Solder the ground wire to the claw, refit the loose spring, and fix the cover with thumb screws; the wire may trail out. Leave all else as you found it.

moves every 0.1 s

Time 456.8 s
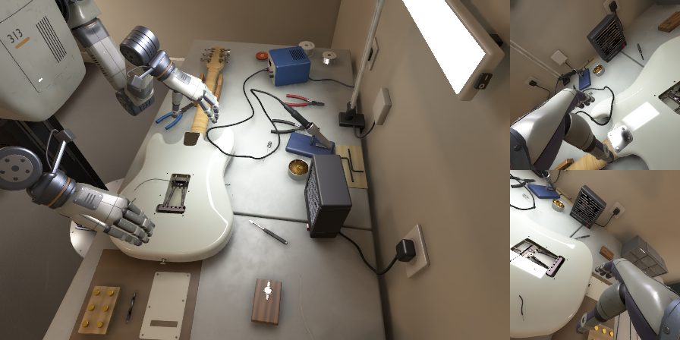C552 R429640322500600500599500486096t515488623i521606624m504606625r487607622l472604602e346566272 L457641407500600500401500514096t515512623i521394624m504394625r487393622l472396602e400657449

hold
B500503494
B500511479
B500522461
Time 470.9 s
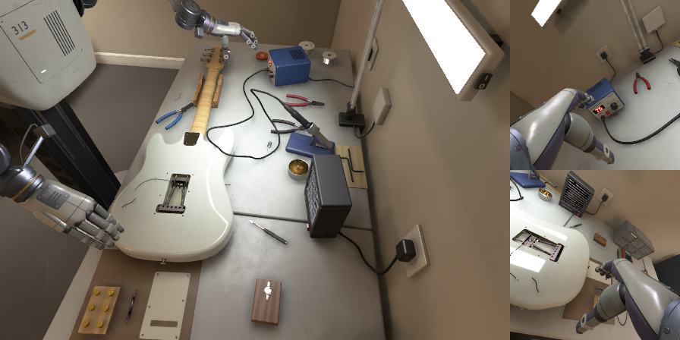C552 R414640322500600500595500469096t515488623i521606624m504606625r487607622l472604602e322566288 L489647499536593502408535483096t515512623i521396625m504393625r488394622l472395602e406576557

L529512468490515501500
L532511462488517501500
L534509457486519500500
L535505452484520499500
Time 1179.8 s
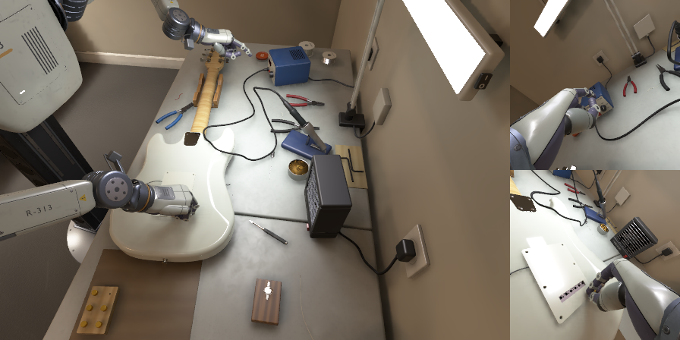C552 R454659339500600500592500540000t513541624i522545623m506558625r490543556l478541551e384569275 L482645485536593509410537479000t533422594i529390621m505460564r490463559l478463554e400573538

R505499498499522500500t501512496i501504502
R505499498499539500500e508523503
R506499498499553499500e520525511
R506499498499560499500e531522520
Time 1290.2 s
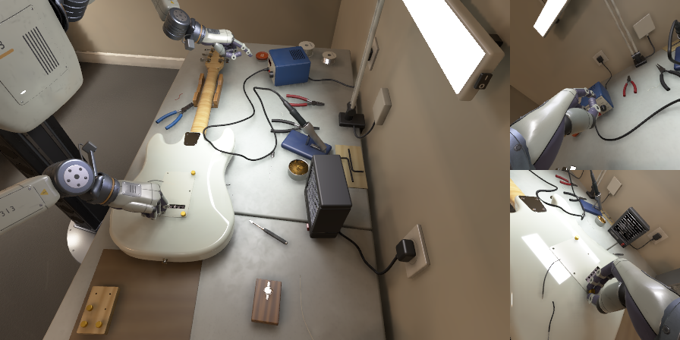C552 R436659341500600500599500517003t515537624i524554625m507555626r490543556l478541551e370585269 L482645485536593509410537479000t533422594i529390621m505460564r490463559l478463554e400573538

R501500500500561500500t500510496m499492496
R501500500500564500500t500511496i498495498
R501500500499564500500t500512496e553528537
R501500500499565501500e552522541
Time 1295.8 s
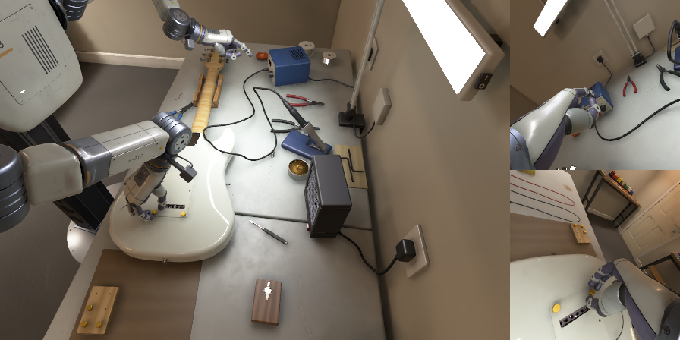C552 R437659341500600500422500438017t515531624i524563625m506563626r490540566l478539559e413575301 L482645485536593509410537479000t533422594i529390621m505460564r490463559l478463554e400573538

R499501500500501500500t500505500i500496500m500494499
R499502500500502500500
R499502500500503500500t500505500i500496500m500495500
R500501500500503500500t500504500i500496500m500496500
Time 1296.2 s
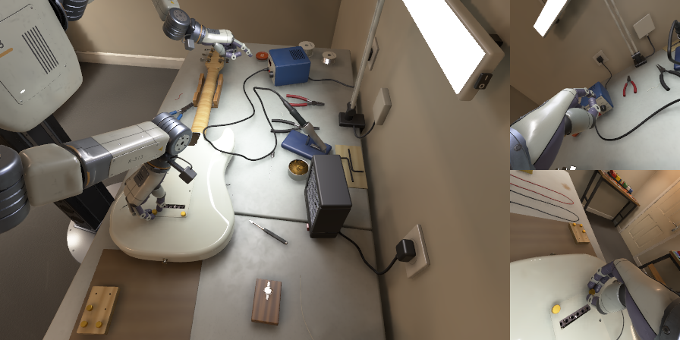C552 R437659341500600500420500440008t515535624i524559625m506558625r490540566l478539559e413576301 L482645485536593509410537479000t533422594i529390621m505460564r490463559l478463554e400573538

R501500500500503500500t500499500i500496500m500495500
R500500500500506500500t500499500i500496500m499500500
R500500499500525500500i500496500m500501499
R501500499500545500500i500495500e490508486 Le500499500
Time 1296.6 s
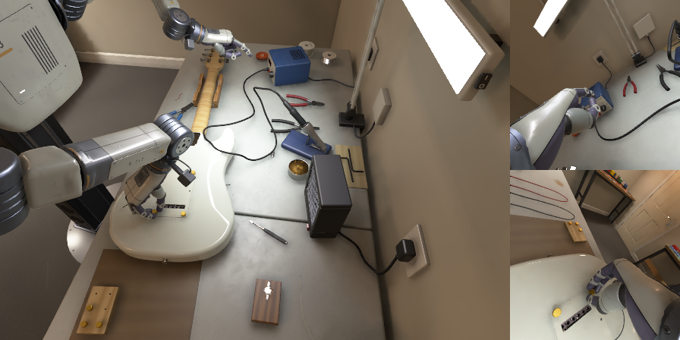C552 R437659341501600500414500449007t515534625i524555625m506557625r490540566l478539559e412577300 L482645485536593509410537479000t533422594i529390621m505460564r490463559l478463554e400573538

R501500499500560500500t500504499i499499499m500497499l501500500
R500500500501563500500t501509498i498498499m500495499r500500498l501500499e479508473
R500500500501563500500t501512496i498497498m499492498r500500497l501500497
R500500500501564500500i499496498e468503466
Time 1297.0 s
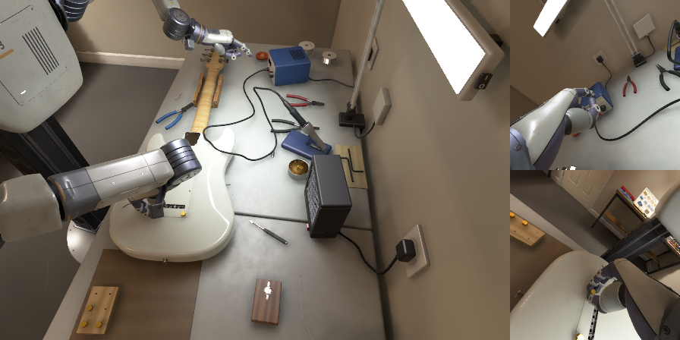C552 R437659340501600500403501524003t515537624i523554625m506557626r490540564l479539558e405580291 L482645485536593509410537479000t533422594i529390621m505460564r490463559l478463554e400573538

R500500500500564500500t501509497r500500497l501500497
R500500500500563500500t500507498m500495498r500500497e458498464
R500499500500563500500t500506498l500500498
R500499500501564500500r500500497l500500498e453494467
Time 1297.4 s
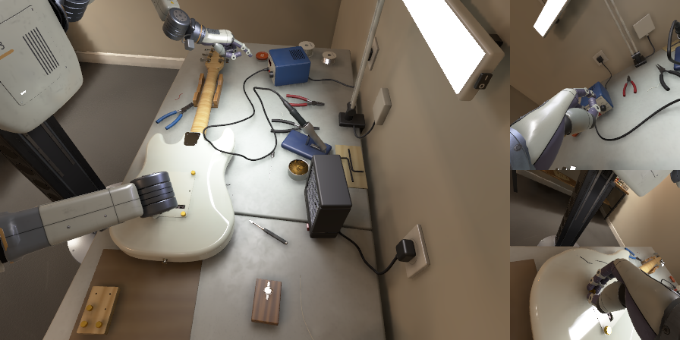C552 R436660340500600499452501588003t515537624i524554625m506556626r490540561l479539555e391581279 L482645485536593509410537479000t533422594i529390621m505460564r490463559l478463554e400573538

R500500500501564499500t500508497m500495497l500500498
R500500500500561499500r500501497l500501498e461483480
R501499500500550499500t500507498
R501499500501537500500l500501499e486478495
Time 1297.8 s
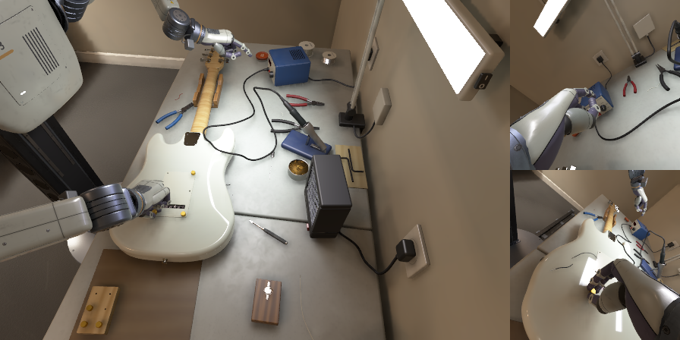C552 R436660340500600499526501597003t515538624i524554625m506557625r491541557l479540552e376576271 L482645485536593509410537479000t533422594i529390621m505460564r490463559l478463554e400573538

R502499500501528500500t500508497m500493497r499501499l500501499
R502499500500525500500t501510497i499495498
R501499500500524500500r499501499l500501499e501481503
R500499500500524500500i498495498r500501499e496493499
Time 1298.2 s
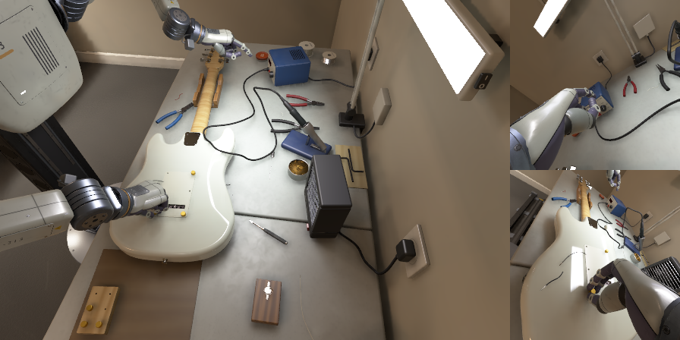C552 R436660341500600500557500582002t515538624i524553625m506557625r490542556l478541551e375568271 L482645485536593509410537479000t533422594i529390621m505460564r490463559l478463554e400573538

R500500501500524500500t500509497r500502499e488514493
R501500501500525500500t500506498i499497499m500494498e483530490
R501499500500526500500t500507498
R501499499500527500500
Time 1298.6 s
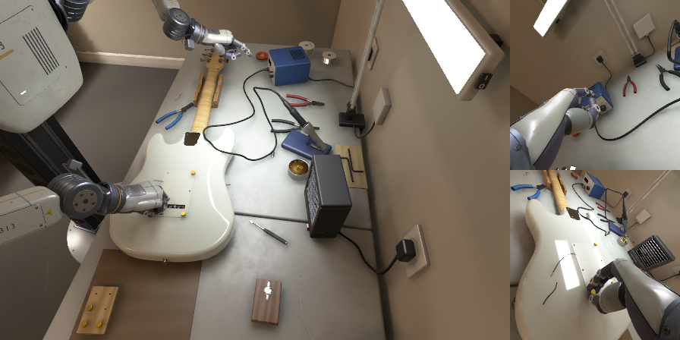C552 R436660341500600500580500560003t514537624i524553625m507557626r490543556l478542551e370575268 L482645485536593509410537479000t533422594i529390621m505460564r490463559l478463554e400573538

R500500500499534500500
R501500500499543500500
R501500500500552500500
R501500500500558499500t501509497m499493497e534528516
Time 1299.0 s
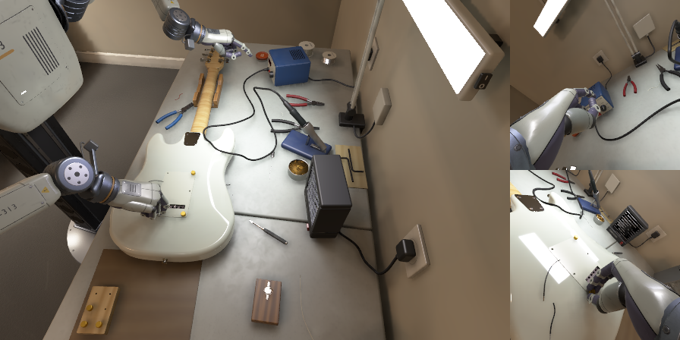C552 R436659341500600500599501514003t514537624i524553625m507557626r490543556l478542551e371586269 L482645485536593509410537479000t533422594i529390621m505460564r490463559l478463554e400573538

R501500500500563499500t501510497i499496499
R501500499500565500500t502511496m499492496e553526533
R501500499500564500500
R501500499499563501500t502512496e549519540
